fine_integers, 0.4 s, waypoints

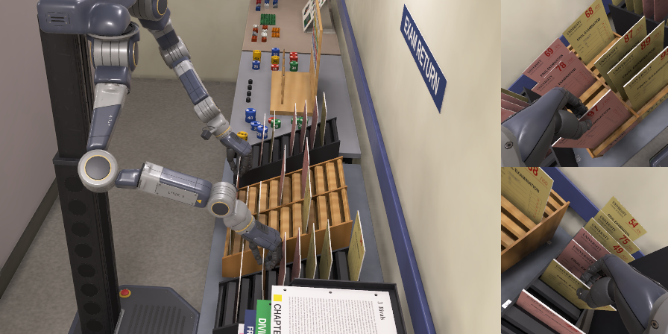R 478 -382 949, 0 0 -100, 99 10 0, 3, tips 15 37 124, 21 54 126, 4 55 125, -13 54 122, -27 56 109. L 379 99 914, 0 -4 -100, -98 19 -1, 0, tips 15 -40 124, 21 -54 126, 5 -52 123, -12 -49 121, -28 -51 110. Base. Camera 471 -1627 2014, -3 85 -53, 100 5 3
47828,-38183,94930,-21013,-23308,26,252,1512,3690,12407,2116,5404,12558,361,5481,12480,-1255,5423,12184,-2749,5628,10922,37930,9932,91400,19833,-24048,453,0,1536,-3988,12384,2139,-5419,12575,454,-5203,12337,-1209,-4858,12108,-2760,-5106,10960,0,0,0

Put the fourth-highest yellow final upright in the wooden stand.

47793,-38191,94963,-21012,-23309,29,0,1605,4439,12224,2032,4897,12415,459,5356,12473,-1256,4867,12186,-2775,5072,10923,37933,9320,89914,19987,-24238,129,0,1526,-4818,12092,2010,-4844,12353,460,-5018,12237,-1248,-4742,12054,-2753,-5103,10961,6,0,1
